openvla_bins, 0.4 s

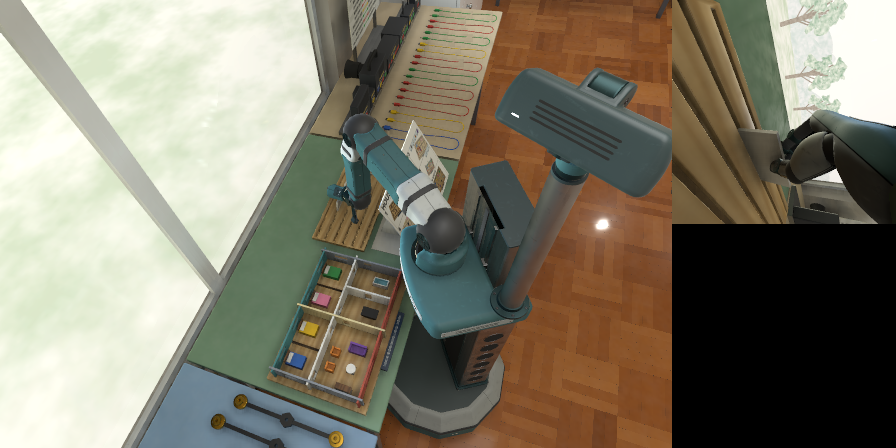R 21 -120 1742, 24 -8 97, -94 -29 21, 0, tips 15 38 124, 22 54 126, 4 54 125. Base. Camera 2203, -12 -56 -82

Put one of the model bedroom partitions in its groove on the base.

127 126 124 128 128 127 0 128 128 128 128 128 128 128 128 128 128 128 128
